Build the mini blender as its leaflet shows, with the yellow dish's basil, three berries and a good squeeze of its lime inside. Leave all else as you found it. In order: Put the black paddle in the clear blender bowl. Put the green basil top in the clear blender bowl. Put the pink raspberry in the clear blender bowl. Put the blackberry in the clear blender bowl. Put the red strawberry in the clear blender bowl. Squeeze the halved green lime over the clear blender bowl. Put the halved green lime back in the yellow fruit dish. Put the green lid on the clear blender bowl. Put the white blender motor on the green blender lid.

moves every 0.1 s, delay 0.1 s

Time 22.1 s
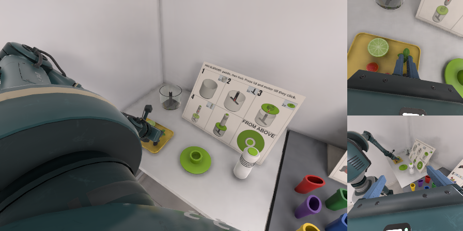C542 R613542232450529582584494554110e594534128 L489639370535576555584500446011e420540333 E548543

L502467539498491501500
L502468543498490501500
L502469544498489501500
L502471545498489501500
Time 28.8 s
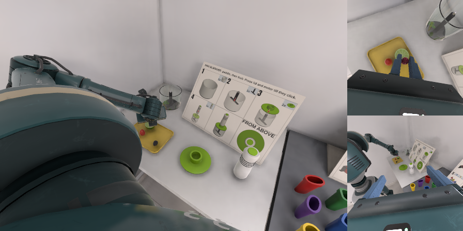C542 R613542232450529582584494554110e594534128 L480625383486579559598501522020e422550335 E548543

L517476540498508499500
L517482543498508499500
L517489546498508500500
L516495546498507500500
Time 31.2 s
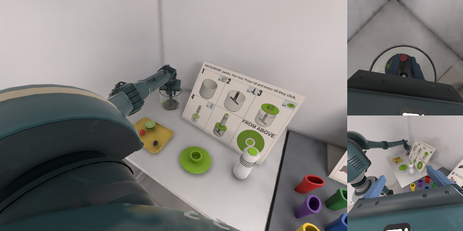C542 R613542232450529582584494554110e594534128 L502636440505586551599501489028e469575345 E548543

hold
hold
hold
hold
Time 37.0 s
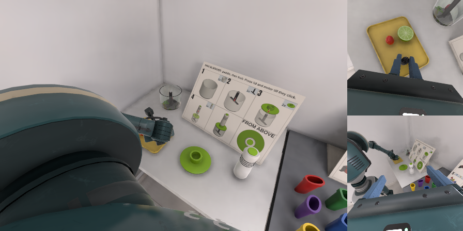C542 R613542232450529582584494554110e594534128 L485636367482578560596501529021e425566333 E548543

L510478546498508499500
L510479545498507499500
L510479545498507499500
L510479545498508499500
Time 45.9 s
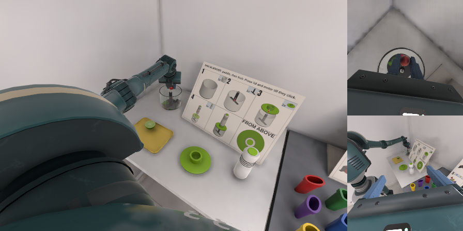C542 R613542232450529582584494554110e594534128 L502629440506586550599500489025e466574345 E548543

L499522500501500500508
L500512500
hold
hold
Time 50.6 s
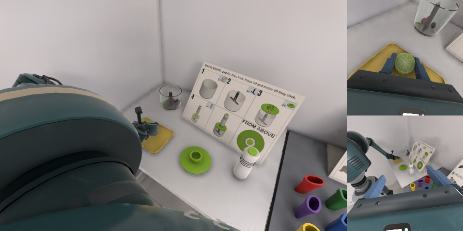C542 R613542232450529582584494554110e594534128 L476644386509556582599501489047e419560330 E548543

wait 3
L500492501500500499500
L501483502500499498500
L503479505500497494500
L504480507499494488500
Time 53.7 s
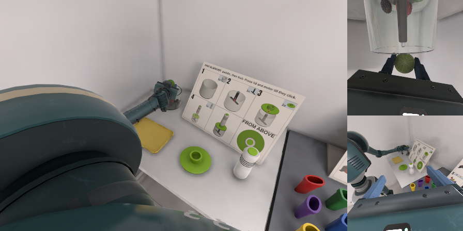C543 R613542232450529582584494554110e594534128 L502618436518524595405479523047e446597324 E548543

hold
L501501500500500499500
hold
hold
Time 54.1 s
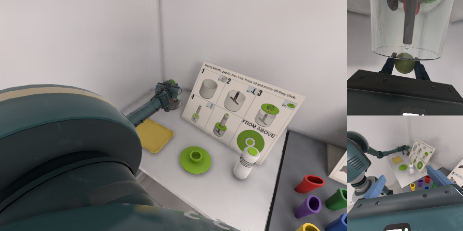C542 R613542232450529582584494554110e594534128 L503618438519522596403487522047e450599324 E548543

L500500500500500500490
L500499500500500500490
L500499500500500500490
L499500500500500500490
L499500500500500500490
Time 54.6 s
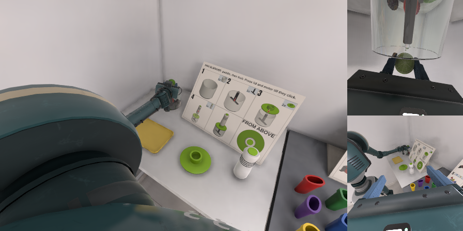C543 R613542232450529582584494554110e594534128 L503618438519522596403487522043e449599324 E548543

L500500500500500500490
L500500500500500500490
L500500500500500500490
hold
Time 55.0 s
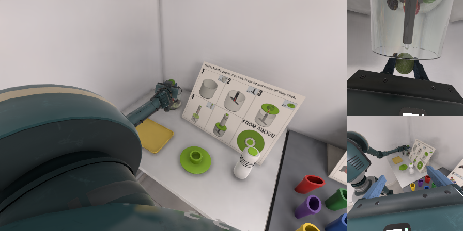C543 R613542232450529582584494554110e594534128 L502618438519522596403487522042e449599324 E548543

hold
hold
hold
hold
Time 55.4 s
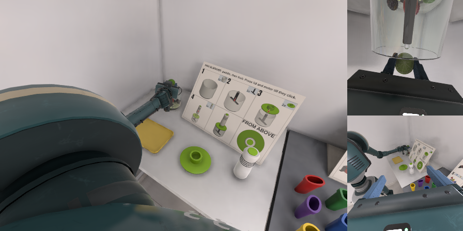C543 R613542232450529582584494554110e594534128 L502618438519522596403487522041e449599324 E548543

hold
hold
hold
hold
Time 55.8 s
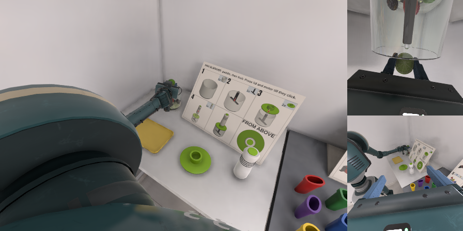C543 R613542232450529582584494554110e594534128 L502618438519522596403487522041e449599324 E548543

hold
hold
hold
hold
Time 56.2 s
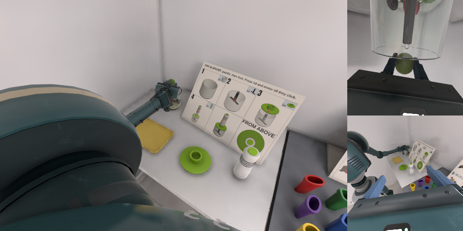C543 R613542232450529582584494554110e594534128 L502618438519522596403487522041e449599324 E548543

hold
hold
hold
hold
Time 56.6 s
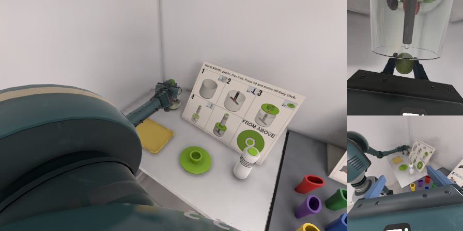C543 R613542232450529582584494554110e594534128 L502618438519522596403487522041e449599324 E548543

hold
hold
hold
hold
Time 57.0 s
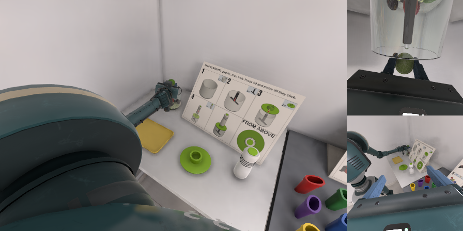C543 R613542232450529582584494554110e594534128 L502618438519522596403487522041e449599324 E548543

hold
hold
hold
hold
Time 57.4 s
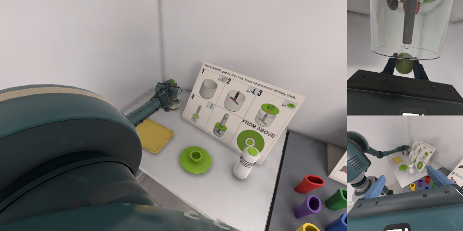C543 R613542232450529582584494554110e594534128 L502618438519522596403487522041e449599324 E548543

hold
hold
hold
hold
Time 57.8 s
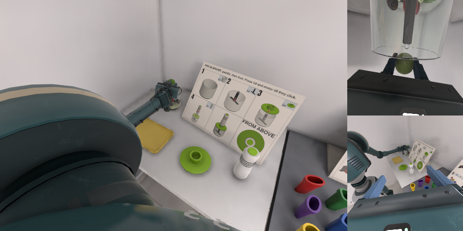C543 R613542232450529582584494554110e594534128 L502618438519522596403487522041e449599324 E548543

hold
hold
hold
hold
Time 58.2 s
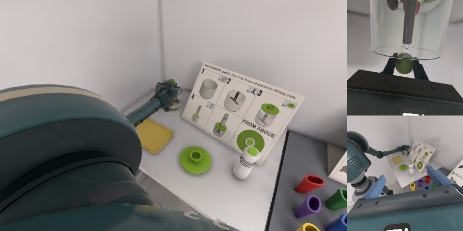C543 R613542232450529582584494554110e594534128 L502618438519522596403487522041e449599324 E548543

hold
hold
L499499497500501504504
L497498495501502508500
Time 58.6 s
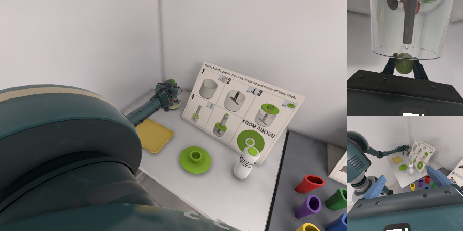C543 R613542232450529582584494554110e594534128 L502618437519523596403486522042e448598324 E548543

L494497491501503514504
L492495488501505520500e473481506
L490493484502507526500e466472508
L488493481502509531500e465466508
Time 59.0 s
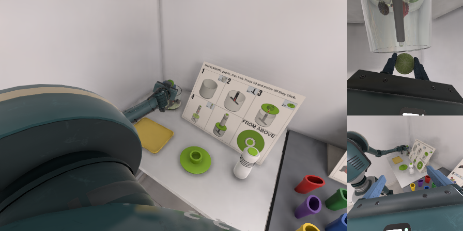C543 R613542232450529582584494554110e594534128 L500617434518525595409467526043e441594325 E548543

L487492480502509533500e468462509
L486492480502509534500
L486495479502510535500
L487498479502511535500
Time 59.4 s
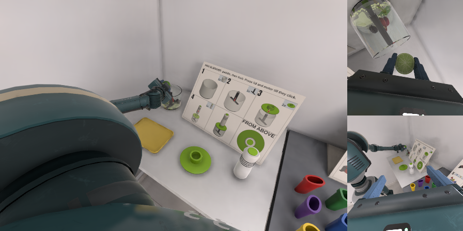C543 R613542232450529582584494554110e594534128 L494614425517531593441427535043e427577329 E548543

L489505478502513534500
L492512478502515533500
L493515479502516533500
L492515479502516533500
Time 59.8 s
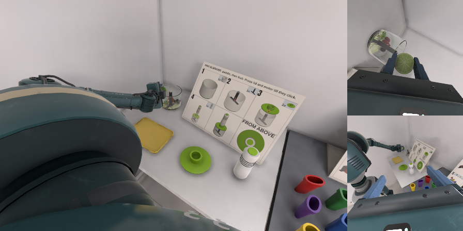C542 R613542232450529582584494554110e594534128 L489616415518537591493408539043e421560332 E548543

L491516478502516533500
L492516478502515532500
L491516478501515532500
L491516478501516533500
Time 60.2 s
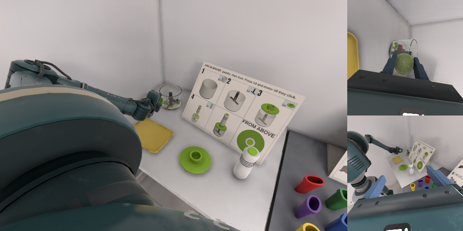C542 R613542232450529582584494554110e594534128 L484624404519545587554421529043e420550333 E548543

L491516478502516533500
L491516478502516532500
L491515479502515532500
L491514480502514531500
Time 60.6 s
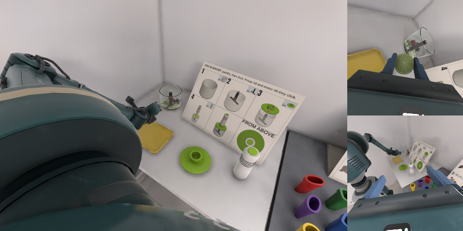C543 R613542232450529582584494554110e594534128 L480630394516552584590457509043e420549333 E548543

L492513482501513527500
L493512486501511521500
L495514490501507515500
L497517494500504509500
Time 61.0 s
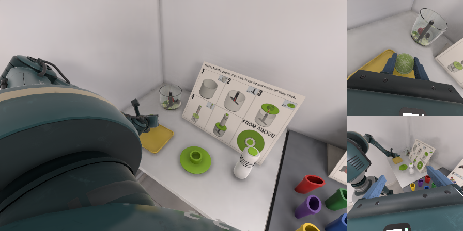C542 R613542232450529582584494554110e594534128 L476636387511556582599494491043e419552332 E548543

L499517498500502504500
L500515499500501501518
L500509500
L500503500
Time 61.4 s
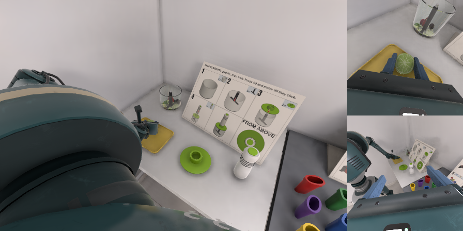C543 R613542232450529582584494554110e594534128 L476643385510556582599500488051e419559330 E548543

hold
hold
hold
L500491497
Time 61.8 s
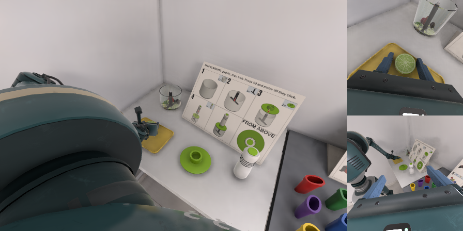C542 R613542232450529582584494554110e594534128 L476644386510556582599500488061e419559330 E548543

L501481492
L507476485499503500500
L514477477498506501509
L523484469498509501500
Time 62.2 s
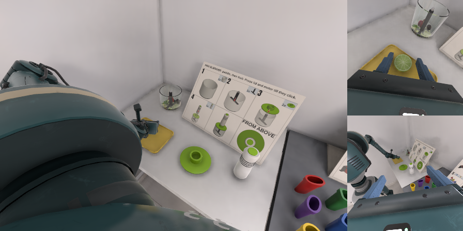C542 R613542232450529582584494554110e594534128 L477637382511557581599500486061e419551333 E548543

L531493464497512501500
L535497462496514501500
L536497461496515501500
L536497461496515502500
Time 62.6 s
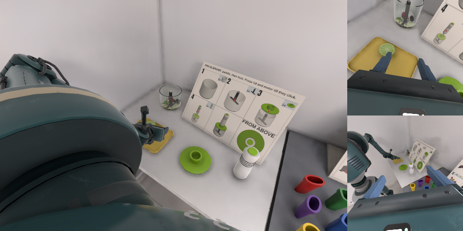C543 R613542232450529582584494554110e594534128 L492632364526562574594500467070e419552332 E548543

L536498461496514502500
L535498461497514502500
L535498460497515502500
L534498461496514502500
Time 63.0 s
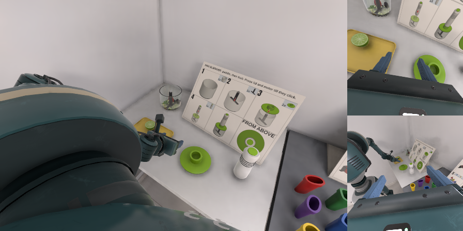C543 R613542232450529582584494554110e594534128 L508631347539567564585501447070e420565329 E548543

L531498464496513502500
L524498473498510501500
L516499482499507501500
L508500491
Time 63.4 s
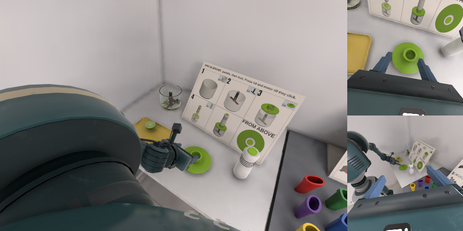C542 R613542232450529582584494554110e594534128 L520630333548570553574501433070e424577327 E548543

L502500497499501500500
hold
hold
L503505504
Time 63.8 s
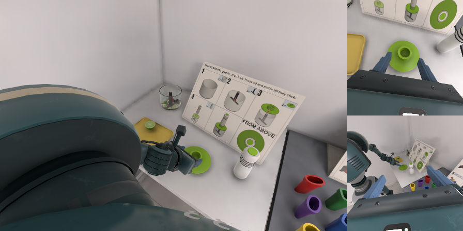C542 R613542232450529582584494554110e594534128 L521630331548571551573500431070e424577327 E548543

L507511508
L509516510
L511519511500500499500
L510519510
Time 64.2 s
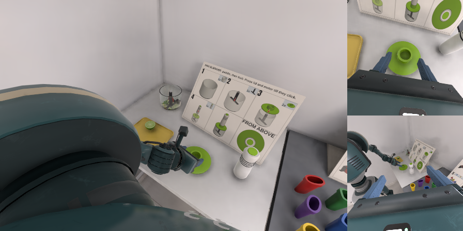C543 R613542232450529582584494554110e594534128 L524635335548571551573500431070e427582326 E548543

L507517508
L506514506
L505511505
L502506502
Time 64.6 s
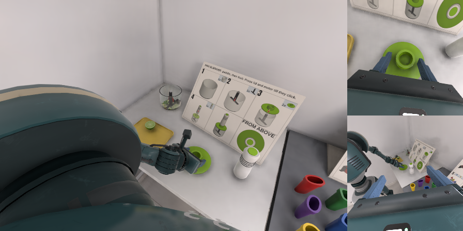C543 R613542232450529582584494554110e594534128 L528642338549570551573500431070e429586324 E548543

L500502500
hold
L500500500500500500460
L500500500500500500460
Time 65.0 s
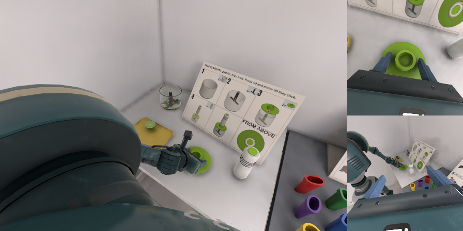C542 R613542232450529582584494554110e594534128 L528643338549570551573499431070e429586324 E548543

L500500500500500500460
L500500500500500500460
L500500500500500500460
L500500500500500500490
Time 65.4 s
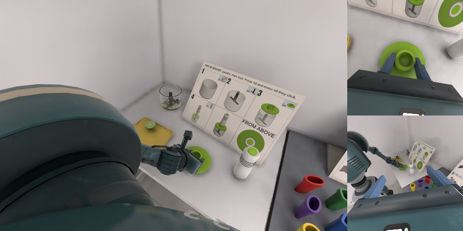C542 R613542232450529582584494554110e594534128 L528643338549570551573499431050e429586324 E548543

L500500500500500500490
L500500500500500500490
hold
hold
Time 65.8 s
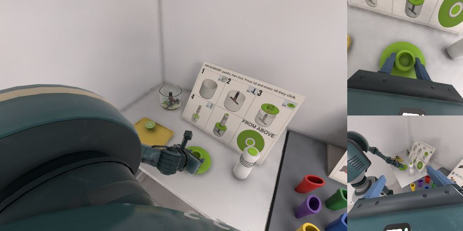C542 R613542232450529582584494554110e594534128 L528643338549570551573499431050e429586324 E548543

hold
hold
L499490502
L497480506500499500500
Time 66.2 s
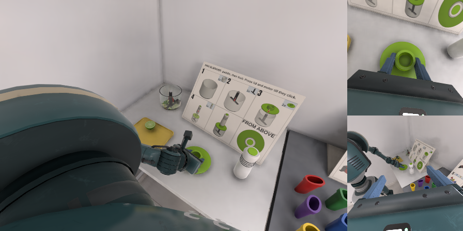C543 R613542232450529582584494554110e594534128 L528643338549571551573499431050e429585325 E548543

L493475517500496500500
L487474529500494500500
L482475539500492500500
L480477544500491500500
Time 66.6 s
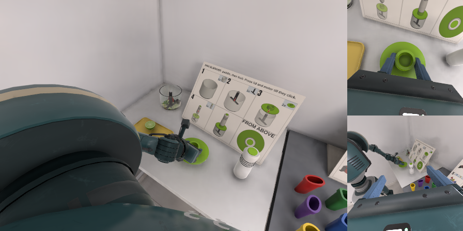C542 R613542232450529582584494554110e594534128 L524634346546571554576500435050e427577329 E548543

L479478546500491500500
L479477547501490500500
L479478546501490500500
L479478546500490500500
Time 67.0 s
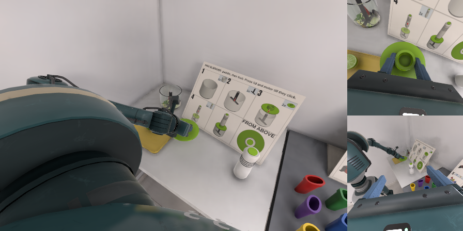C543 R613542232450529582584494554110e594534128 L515624366538570560585500447050e423561334 E548543

L479478546500490500500
L479479546500491500500
L480482548500490500500
L484485550501490500500
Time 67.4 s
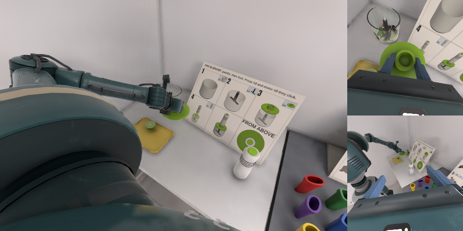C543 R613542232450529582584494554110e594534128 L506614387528571565592500460050e422549335 E548543

L490492552501490500500
L494499554500490500500
L497505553500490500500
L499507552501490500500
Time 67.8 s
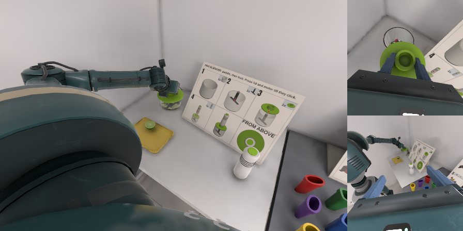C543 R613542232450529582584494554110e594534128 L501611413517571568597499477050e430563337 E548543

L500508545501491501500
L501509535501493501500
L501511521501496500500
L501512509
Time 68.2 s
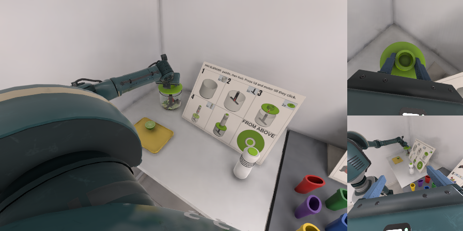C543 R613542232450529582584494554110e594534128 L501615431509571570599500488050e443573340 E548543

L500508502
hold
hold
hold
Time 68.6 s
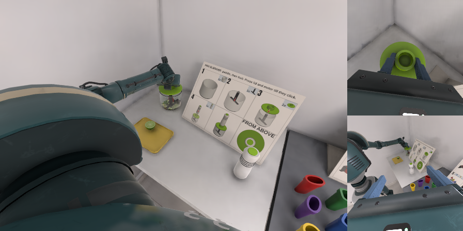C543 R613542232450529582584494554110e594534128 L501618432508570571599500489050e444574340 E548543

hold
L501503500
L501505499
L500506499
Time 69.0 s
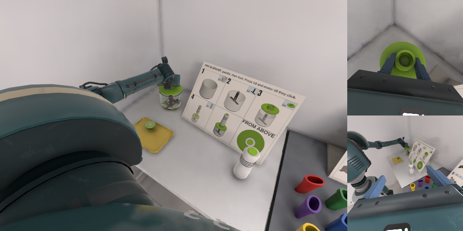C542 R613542232450529582584494554110e594534128 L501618432508570571599500489050e444574340 E548543

L499506500
L500507500
L500507500
L500508500
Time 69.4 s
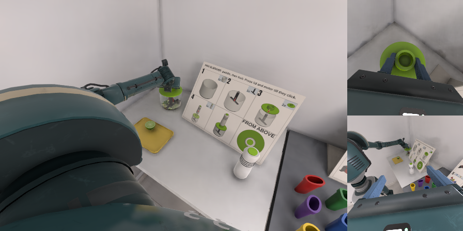C542 R613542232450529582584494554110e594534128 L501621432508570571599500489050e444575340 E548543

L500511500499500500500
L500514500
L500515500
L500516500
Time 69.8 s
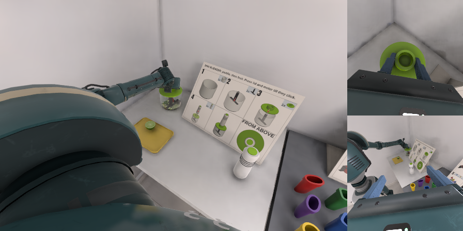C542 R613542232450529582584494554110e594534129 L501621433508569572599500489050e444576340 E548543

L500517500
L500518500
hold
hold
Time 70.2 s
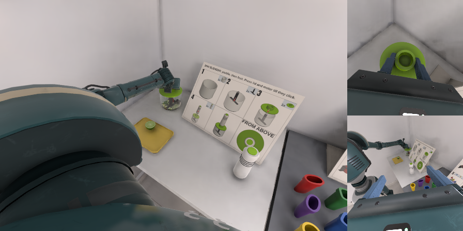C542 R613542232450529582584494554110e594534129 L501621433509568572599500489050e444576341 E548543

L500503501
L500503500497500501519
hold
hold
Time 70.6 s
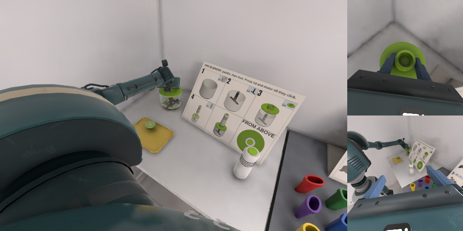C543 R613542231450529582584494554110e594534128 L501621432508570571599500488060e444575340 E548543

hold
hold
hold
hold
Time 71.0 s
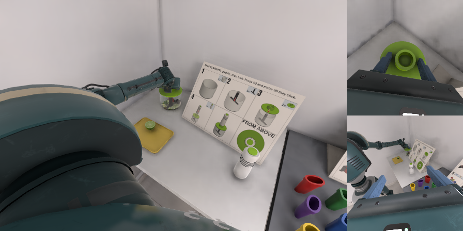C542 R613542232450529582584494554110e594534128 L501621432508570571599500489069e444575340 E548543

hold
L500499499
L500491495
L500482490
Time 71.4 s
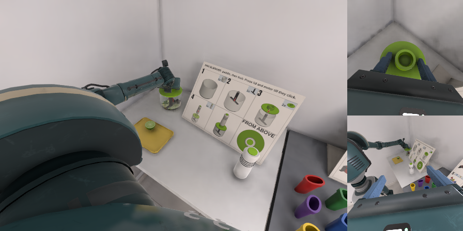C542 R613542232450529582584494554110e594534128 L501621432508570571599500488069e444575340 E548543

L502477480500502500500
L507478470500504500504
L513486461500506500500
L518495455500508500500
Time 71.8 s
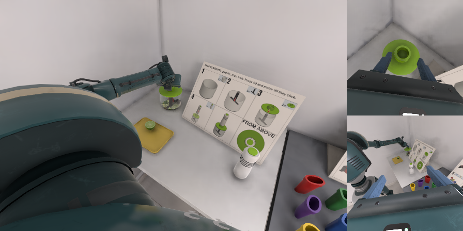C542 R613542232450529582584494554110e594534128 L503612421511570571599500484073e435569339 E548543

L520500452500509499500
L521502451501510499500
L521502450501510500500
L520502451500509500503
